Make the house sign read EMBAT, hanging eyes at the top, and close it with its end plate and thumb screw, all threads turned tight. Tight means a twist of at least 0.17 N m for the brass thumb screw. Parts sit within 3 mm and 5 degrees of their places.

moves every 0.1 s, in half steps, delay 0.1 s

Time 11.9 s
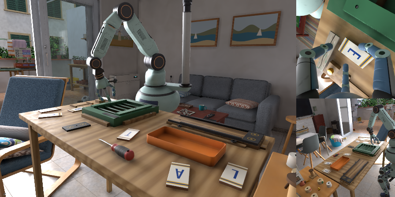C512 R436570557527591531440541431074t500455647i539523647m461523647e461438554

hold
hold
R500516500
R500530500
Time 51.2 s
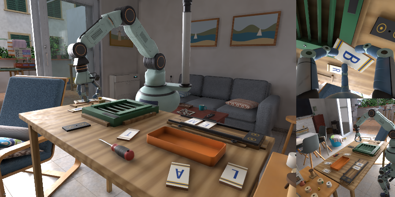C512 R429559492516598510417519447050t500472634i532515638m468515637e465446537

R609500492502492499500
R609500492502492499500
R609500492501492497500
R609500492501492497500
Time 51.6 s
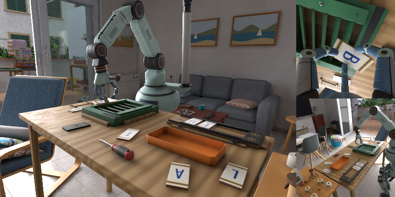C512 R453559490516598512421520442050t500472634i532515638m468515637e477439537

R607500494501492497500
R607500494501492497500
R607498494501492497500
R606498492501492497500
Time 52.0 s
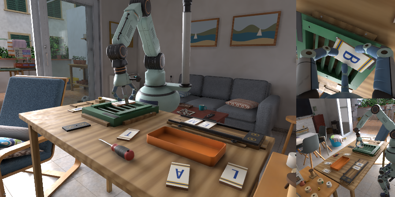C512 R477559489516598514425521437050t500472634i532515638m468515637e487435537

R609500492501492497500
R609500492501492497500
R606498492501492497500
R607500494502492496500
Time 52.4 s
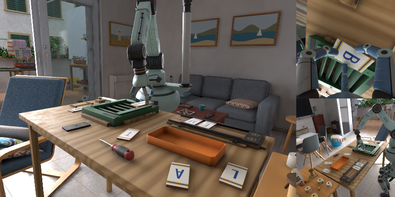C512 R501559488516598515429522433050t500472634i532515638m468515637e497432537

R609500492501492497500
R608500491501492497500
R609500492501492497500
R604504493501494497500
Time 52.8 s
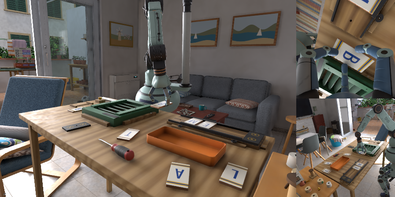C512 R525559487516597518434523429050t500472634i532515638m468515637e506433534

R594526492501494497500
R580550492501496497500
R552558496501498497500
R527550497
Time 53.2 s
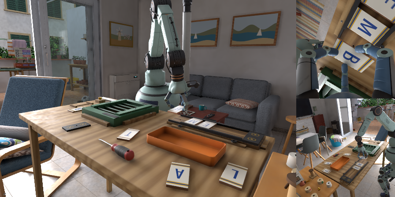C512 R545568486516597519437525426050t500472634i532515638m468515637e517439527

R509528499
hold
hold
hold
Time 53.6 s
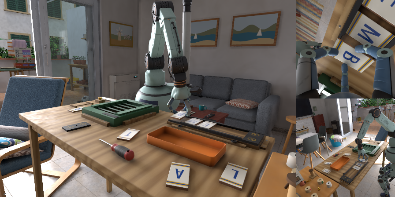C512 R547571485516597519437525426050t500472634i532515638m468515637e518441524

hold
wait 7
R498506501
R498512501
R498514501498500501500
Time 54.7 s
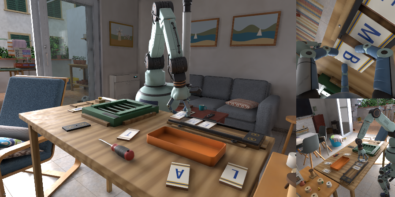C512 R546573486516597519437525426050t500472634i532515638m468515637e518442524

R499512498
R499506498
R498504497
R498506497498500504500
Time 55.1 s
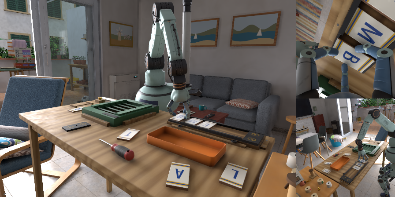C512 R546574485516597518437524426050t500472634i532515638m468515637e519443523

R500508500494500506500
R503510501493498507500
R505508497493500504500
R510506494497500502500
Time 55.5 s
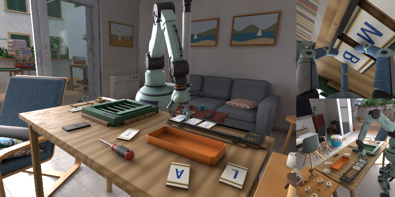C512 R546577485512598514437519425050t500472634i532515638m468515637e520443523

R514502489
R523502481i490498497
R532502472
R538500466
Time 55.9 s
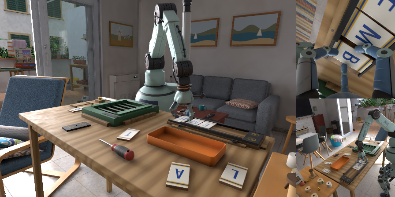C512 R551577481511598513437517425049t500472634i532514637m467514637e523445521

R540502465
R536502468
R531500473m510498497
R521500484t500498501i494500500m508499499
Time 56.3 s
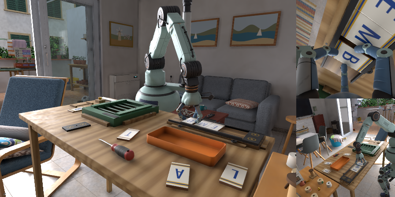C512 R558577475511598513437517425049t500472634i531514637m467514637e526449519

R507500493t500494505i499503503m502502503
R500498500t500490506i503505504m498504504
R500496500t500490506i504506504m498505504
R500496500i504506503m498506503
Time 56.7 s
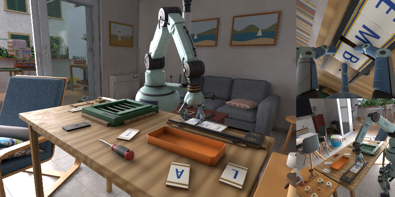C512 R560576474511598513437517425056t500465640i532516640m466516640e528450518

R499494498t500496502i504506503m499505502
R500488500t500499500i504505502m500502500
R500478500t500499502i508506506m497502504
R498454501t500495504i506503504m496502504
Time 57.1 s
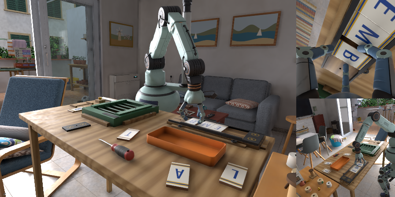C512 R560573473512598513437518425067t500460643i537523644m464521643e527448520

R498434501i503500503
R499434503
R501446502i499498500
R502470499
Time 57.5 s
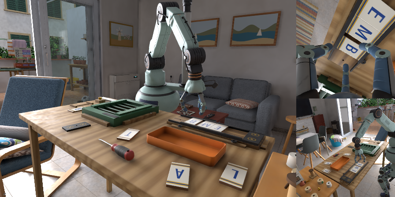C512 R560561474512598513437517425075t500455646i540523647m461523646e525442525

hold
hold
hold
hold
B500502499
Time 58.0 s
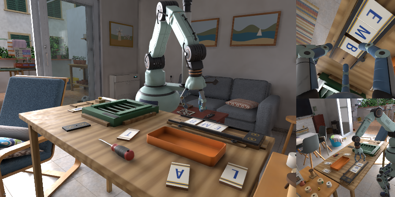C512 R560559473511598513437517425075t500455646i540523647m461523647e525441526

B500505498
B501509497
B501512496
B502515495
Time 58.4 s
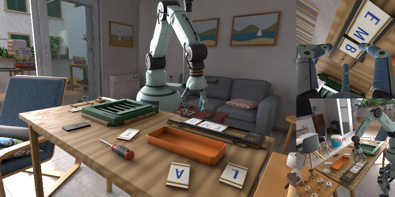C512 R562559471512598513436517425075t500455646i540523647m461523647e527441524

B502518494
B503522493
B503525492
B503527491
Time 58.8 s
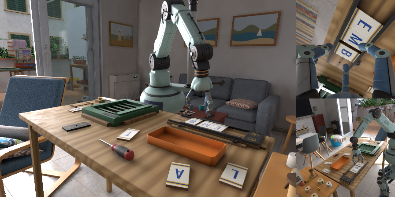C512 R567559465512598513434517427075t500455646i540523647m461523647e534441519

B504529490
B504532489
B504534489
B505535488
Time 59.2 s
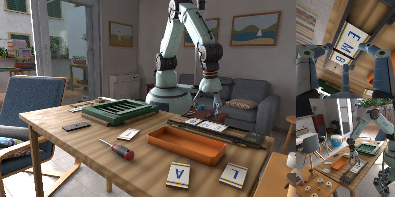C512 R574559456512598512432518428075t500455646i540523647m461523647e540441512

B505536488
B505537487
R500500500 B505538487
B505539487
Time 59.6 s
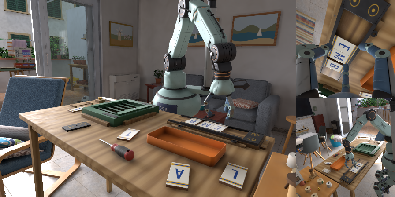C512 R583559443513598512429517431075t500455646i540523647m461523647e553441499

B505539487
B505538487
B505537487
B504537488
